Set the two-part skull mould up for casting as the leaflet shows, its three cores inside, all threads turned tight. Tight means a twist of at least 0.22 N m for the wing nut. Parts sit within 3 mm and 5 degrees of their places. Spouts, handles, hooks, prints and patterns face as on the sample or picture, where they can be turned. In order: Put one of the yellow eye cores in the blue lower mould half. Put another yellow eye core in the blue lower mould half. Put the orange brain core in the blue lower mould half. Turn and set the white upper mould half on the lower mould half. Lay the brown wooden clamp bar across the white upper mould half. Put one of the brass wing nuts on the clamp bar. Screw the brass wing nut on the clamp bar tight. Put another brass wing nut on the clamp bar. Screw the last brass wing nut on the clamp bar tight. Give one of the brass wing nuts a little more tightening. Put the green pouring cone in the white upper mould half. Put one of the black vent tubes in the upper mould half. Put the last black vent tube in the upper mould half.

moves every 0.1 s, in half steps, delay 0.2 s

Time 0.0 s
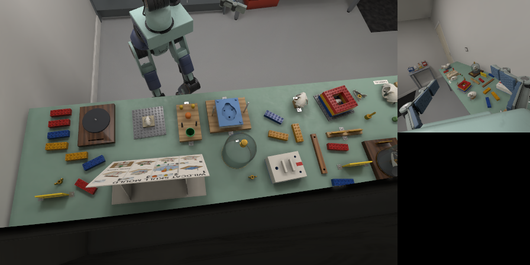C568 R550628424592512463462501407138e440597522

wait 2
R503500501497498502500
R506498501491496508500
R509496499486492511500e495494484
R511496498482490516500e494492475
R513498494475488520500e497490473
R514496492468486525500e499488468
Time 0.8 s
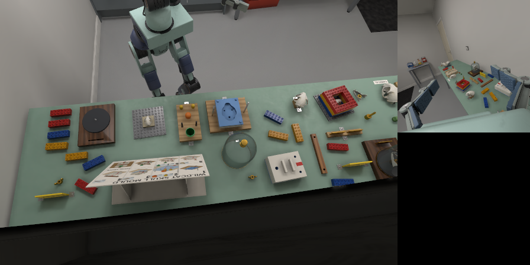C568 R552627424593514465466493406138e440597520

R512496485463484528500e498488463
R507500474461484532500e502488458
R502522451463486535500e519484451
R487566419480494536500e543478437
R466610394506504532500e564476425
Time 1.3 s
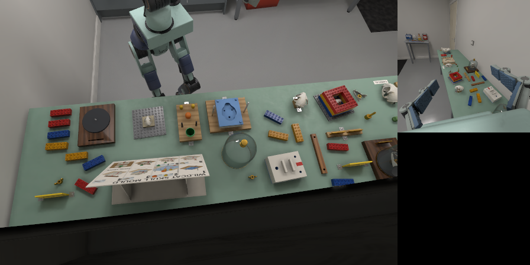C568 R554626421592527471484459410138e439594511

R448632386521510527500e569480414
R434636398527510524500e560488408
R421634412528510522500e549496405
R412634423530510521500
R409626437529510517500
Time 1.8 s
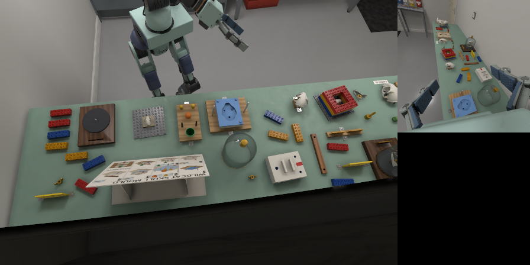C568 R544654395580553473496460409138e454588490

R412614454527510514500
R416600468526510512500
R422590478525508510500e495518428
R435574487520506506500e488518439
R445560492518506505500e488516451
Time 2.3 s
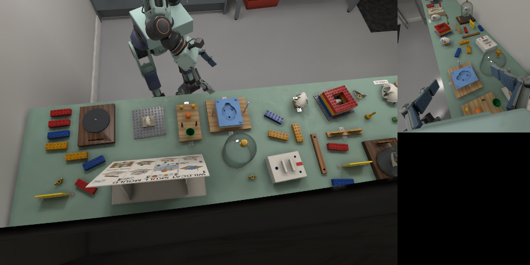C568 R521686380570570484492485401138e461591465

R461542498512504504500
R476526499508502502500
R488512500
hold
hold
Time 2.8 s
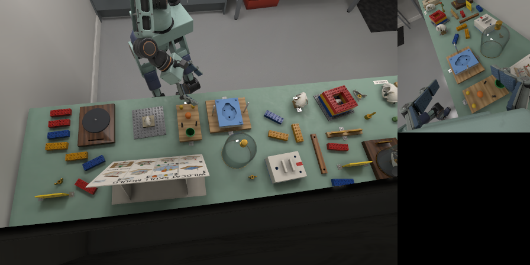C568 R508701378567574492488500401138e458595452

hold
R500500500
R498508501500500500460
R497520502500500500460
R493544504500500500460
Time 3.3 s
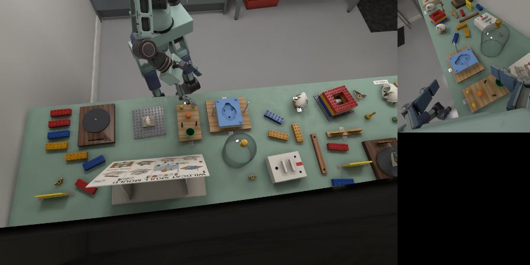C568 R507701378567574492488500401138e458595452

R490570506501502502460
R485588510501502502460
R481600514500502500460
R482592516498502501460
R486580516498502501460
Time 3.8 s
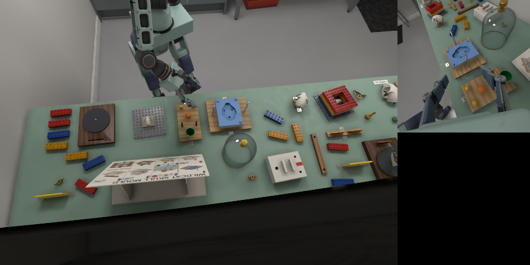C568 R505718380566574492488500401085e458599444

R489558512500500500468
R493538507501500502500
R495520503
R499508503
hold
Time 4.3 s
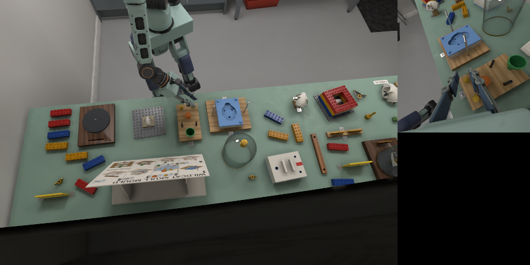C568 R502735383566575491487500401031e455606432

hold
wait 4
R501508497
R501516497499500498500
R499524498
R500528500
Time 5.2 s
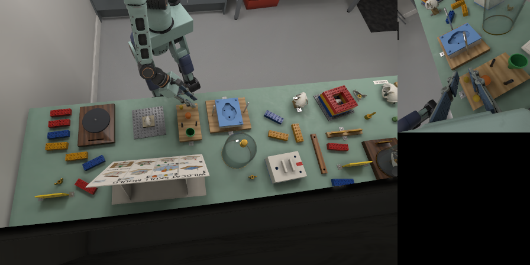C568 R501736383566575491487500401031e455607431

R500524500
R500516500
R500508500
hold
hold
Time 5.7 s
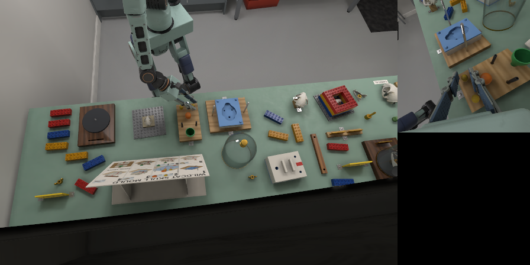C568 R501742383566574491487500401031e454611426

R500500500500500500484
hold
hold
hold
hold
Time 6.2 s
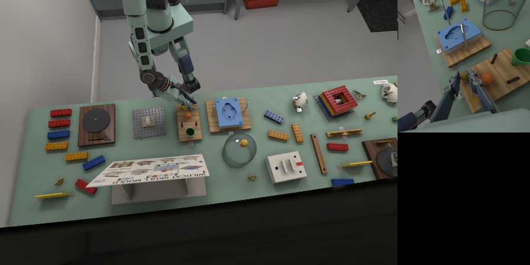C568 R501742383566574491487500401018e454611426

hold
R500488500
R501474502
R508462502
R520458502
R540458503
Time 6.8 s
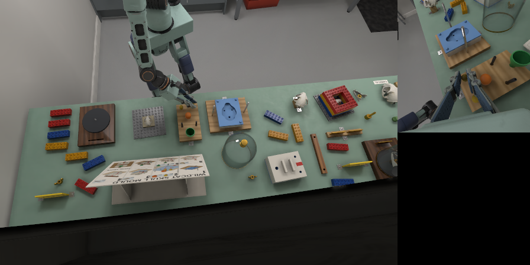C568 R502739383566574491487500401018e454609428

R560462505
R580470507
R590482505
R600492501
R600500498
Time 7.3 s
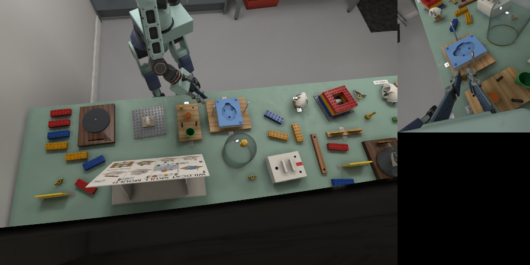C568 R517729384566574491487500401018e460603436

R598506491
R594508484
R578508482
R562506482
R541502486
